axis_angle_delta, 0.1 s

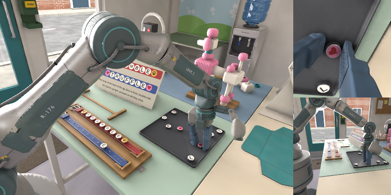R 635 -253 837, 1 -17 -99, 5 -98 17, 28. Base. Camera 44 -446 1370, 66 56 -50, 66 -75 4

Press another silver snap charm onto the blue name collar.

position: 0.0 0.0 0.0; rotation: -0.82 -0.57 0.04 0.1; gripper: 1.7
base: 0.0 0.0 0.0
